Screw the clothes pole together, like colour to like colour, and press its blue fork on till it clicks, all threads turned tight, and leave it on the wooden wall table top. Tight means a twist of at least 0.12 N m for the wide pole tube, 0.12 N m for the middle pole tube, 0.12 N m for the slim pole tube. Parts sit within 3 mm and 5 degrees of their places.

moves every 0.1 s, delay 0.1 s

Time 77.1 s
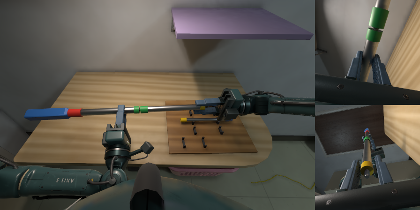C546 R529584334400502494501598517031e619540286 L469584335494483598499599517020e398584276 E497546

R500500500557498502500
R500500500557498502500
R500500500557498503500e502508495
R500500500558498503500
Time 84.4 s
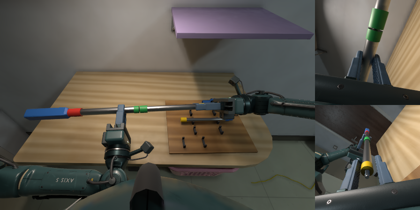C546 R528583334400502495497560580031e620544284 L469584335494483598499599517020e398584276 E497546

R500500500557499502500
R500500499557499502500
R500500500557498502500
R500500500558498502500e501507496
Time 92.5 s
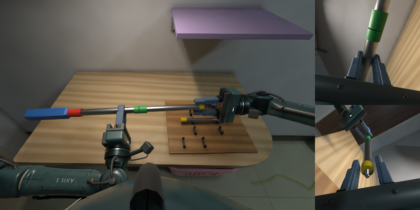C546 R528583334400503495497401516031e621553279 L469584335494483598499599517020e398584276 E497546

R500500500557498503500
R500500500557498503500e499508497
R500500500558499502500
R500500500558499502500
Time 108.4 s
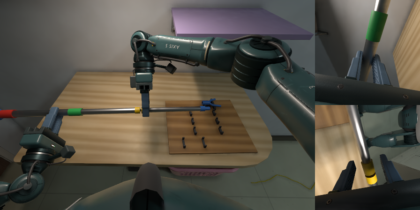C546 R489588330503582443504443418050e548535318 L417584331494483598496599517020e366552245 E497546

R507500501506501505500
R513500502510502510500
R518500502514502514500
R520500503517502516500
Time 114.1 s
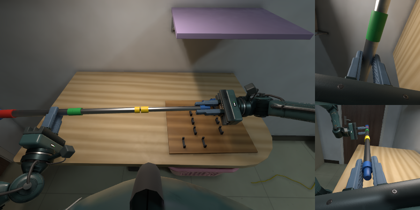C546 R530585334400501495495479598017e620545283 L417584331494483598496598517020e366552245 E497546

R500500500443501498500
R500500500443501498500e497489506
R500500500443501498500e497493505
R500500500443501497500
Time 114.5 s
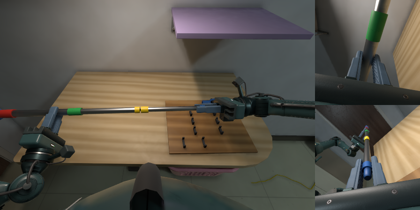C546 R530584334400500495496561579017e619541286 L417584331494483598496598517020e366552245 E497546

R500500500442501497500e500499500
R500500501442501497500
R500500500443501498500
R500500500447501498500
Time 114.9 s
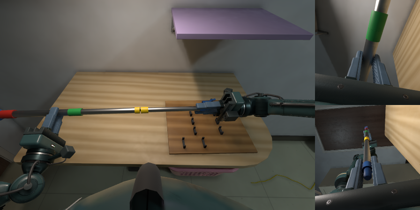C546 R530585334400501494500600505017e618540287 L417584331494483598497598517020e366553245 E497546

R500500500466501498500
hold
hold
hold
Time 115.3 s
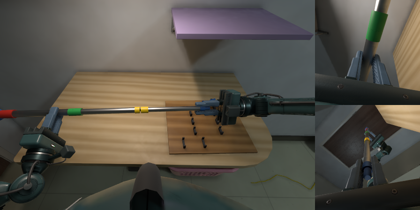C546 R530585334400501495503590456017e617537288 L417584331494483598497598517020e366553245 E497546

R500501500500500500511
hold
hold
hold
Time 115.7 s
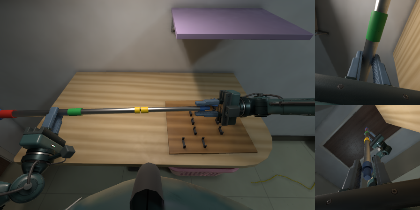C546 R530585334400500495503589455028e617538288 L417584331494483598496598517020e366552245 E497546

R500499500513500500500
R500500500536500501500
R500500500552500502500e504508494
R500500499557499502500
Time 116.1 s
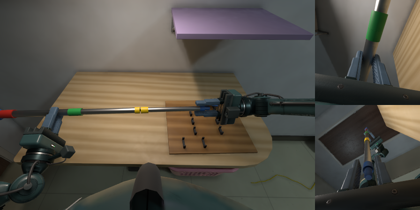C546 R530585334400501495502598479028e618539287 L417584331494483598496598517020e366553245 E497546

R500499500557499502500
R500500500557499503500
R500500500557499502500e502507496
R500500500557500502500 L500500500
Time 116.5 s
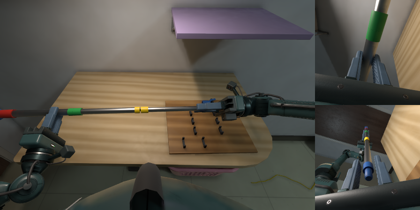C546 R530585334400501495497580560028e619543284 L417584331494483598496598517020e366552245 E497546

R500500500558500502500
R501500500558499502500
R500499500557499502500
R500500500557499503500
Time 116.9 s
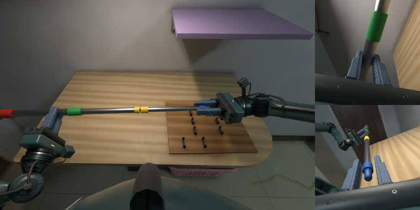C546 R530585334400501495495506600028e620547282 L417584331494483598496598517020e366552245 E497546

R500500500557499503500e501507496
R500500500557500502500
R500500500557500502500
R501500499557500502500
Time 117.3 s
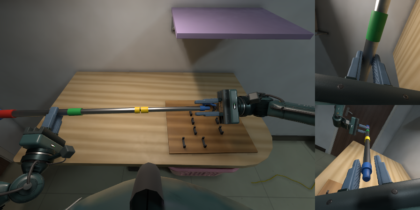C546 R530584334400501495496428569028e621551280 L417584331494483598496598517020e366552245 E497546

R501500500558500502500e500506497
R500500500558499502500
R499500500557499502500
R500500500557499502500
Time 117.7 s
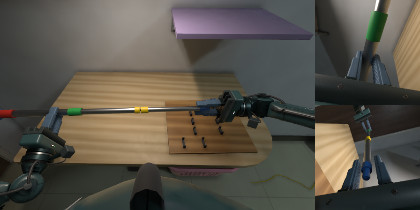C546 R530585334400501495500401490028e621554278 L417584331494483598496598517020e366552245 E497546

R500499500557499503500
R500500500557500503500e500507496
R500500500557500502500
R500500500558500502500
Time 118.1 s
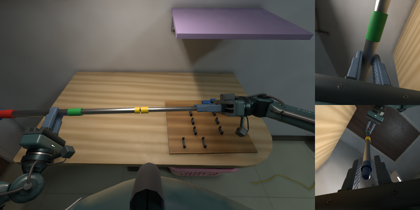C546 R530585334400500495504442418028e621558276 L417584331494483598496598517020e366552245 E497546

R500500499558499502500
R500500500557499502500
R500500500557499502500e498508497
R500500500557500502500
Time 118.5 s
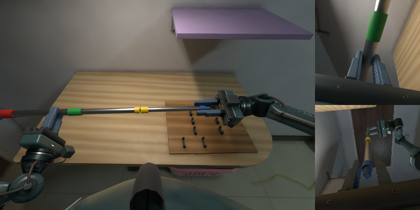C546 R530585334400501495505525403028e620563274 L417584331494483598496598517020e366552245 E497546

R500500500544500502483
R500500500522500501500
hold
hold
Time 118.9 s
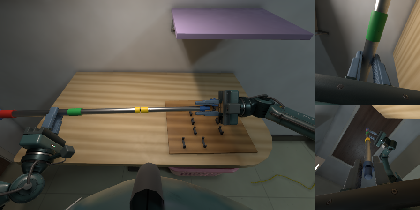C546 R530585334400501495504577436018e620566273 L417584331494483598496598517020e366552245 E497546

hold
hold
R500500500487500500493
R500500499464500499500
R500500500448500498500e502489506
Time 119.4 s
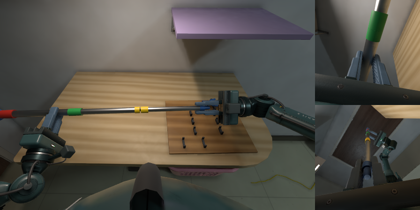C546 R530585334400501495504572431017e620565273 L417584331493483598497598517020e366553245 E497546

R500499500443500498500
R500499500443501498500
R500500500443501498500
R500500500442501498500e501490505
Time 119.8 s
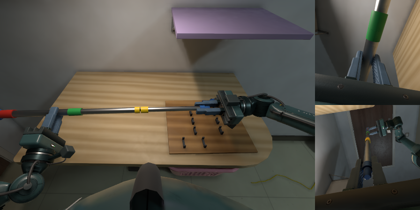C546 R530585334400501494506499400017e621561275 L417584331494483598497598517020e366552245 E497546

R500500500442501498500
R500500500443502498500
R500500500443501497500
R500500500443501497500e501488505
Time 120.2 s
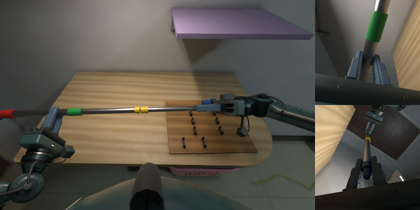C546 R530585334400500495503423436017e621557277 L417584331494483598497598517020e366552245 E497546

R499500500443501497500
R500500500443501498500
R500501500442501498500
R500500500442501498500
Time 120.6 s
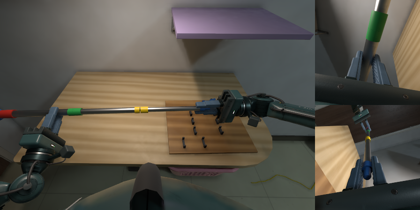C546 R530585334400500495499401517017e621553279 L417584331494483598497598517020e366552245 E497546

R499500500443500498500e499489506
R499500500443500498500
R500499500443500498500
R500500500442501498500
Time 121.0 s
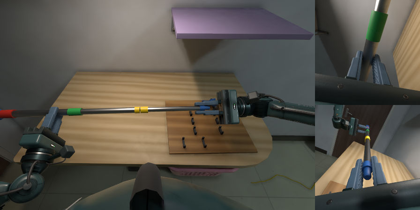C546 R529585334400500495495449586017e621549281 L417584331494483598497598517020e366552245 E497546

R500500500442501498500
R499500500443501498500
R499500500443501498500e498488506
R500500500443501497500
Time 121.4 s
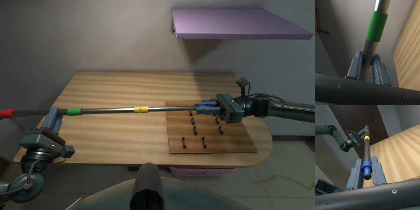C546 R529585334400500495495532595017e620546283 L417584331493483598497598517020e366552245 E497546

R500499500443501497500
R500500500442501498500
R500501500442501498500
R500500500443501497500e496488507
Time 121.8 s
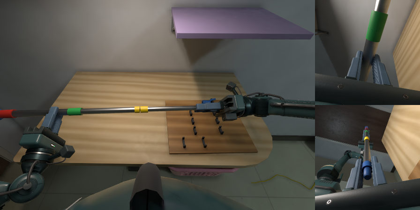C546 R529584334400500495498593537017e619541285 L417584331494483598497598517020e366552245 E497546

R499500500443501497500
R500500500456501498500
R500501500479500499500
R500500500494500500500
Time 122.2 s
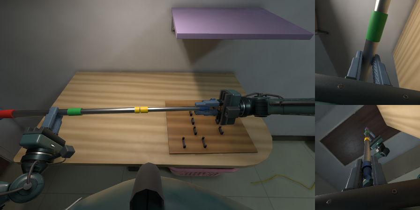C546 R529585334400500495502592460017e617537288 L417584331494483598497598517020e366552245 E497546

hold
hold
R500500500501500500511
hold
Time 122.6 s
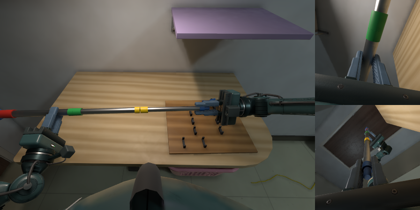C546 R529585334400500495503589455017e617537288 L417584331494483598497598517020e366552245 E497546

hold
hold
R500500500513500500500
R500500500536500501500
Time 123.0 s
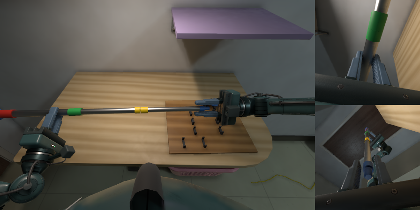C546 R529585334400500495503590456028e617537288 L417584331494483598496598517020e366552245 E497546

R500500500551500502500
R500500500556499502500e503508495
R500500500557499502500
R500500500558499502500
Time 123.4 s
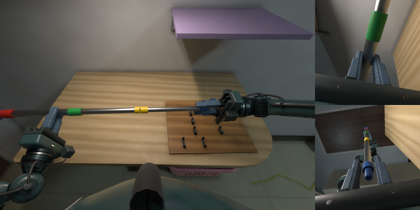C546 R529585334400501495500598521028e619541286 L417584331494483598496598517020e366552245 E497546

R501500500558499502500
R501499500557500503500
R500500500557500503500e501507497
R499500500557499502500
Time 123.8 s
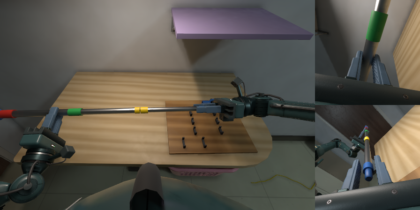C546 R529585334400501495496547588028e620546283 L417584331494483598496598517020e366552245 E497546

R499499500557499502500
R501500500557500502500
R501500500558500502500
R500500499558499502500
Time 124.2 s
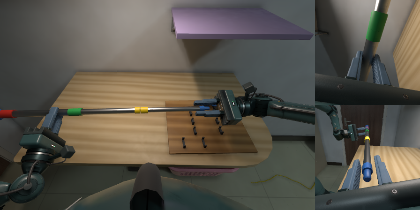C546 R529585334400501495495464593028e621549281 L417584331494483598496598517020e366552245 E497546

R500500499557499502500e501507496
R500500500557500502500
R500499500557500503500
R500500500557499502500
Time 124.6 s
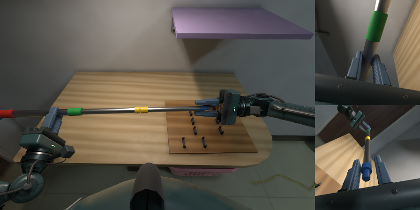C546 R529584334400501495497406533028e621552279 L417584331494483598496598517020e366552245 E497546

R500500500557499502500e500505497
R500500500558500503500
R500500500558500503500
R500500500557500502500
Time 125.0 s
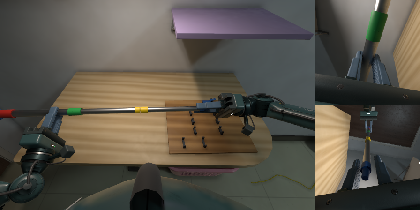C546 R529585334400501495502414449028e621556277 L417584331494483598496598517020e366552245 E497546

R500500500557499502500
R500500500557499502500e499507497
R500500500557500502500
R500500500557500502500
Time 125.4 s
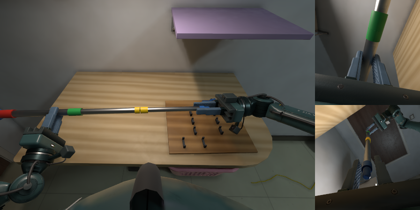C546 R529585334400501495505482402028e621560275 L417584331494483598496598517020e366552245 E497546

R500500500557499502500
R500500500558499502500e498509496
R500500500545500502483
R500499500522500501500
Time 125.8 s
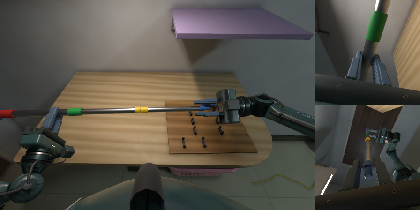C546 R529585334400501495504563423028e620565273 L417584331494483598496598517020e366552245 E497546

hold
R500500500
hold
hold
R500500499487500500493
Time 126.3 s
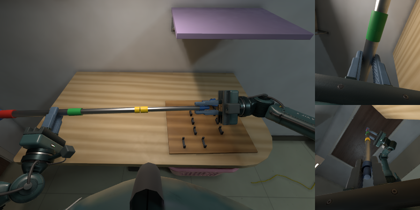C546 R529585334400501495504577437017e620566273 L417584331493483598497598517020e366553245 E497546

R500500499464500499500
R500500500448500498500
R500500501443500498500e502488506
R500500500443501498500
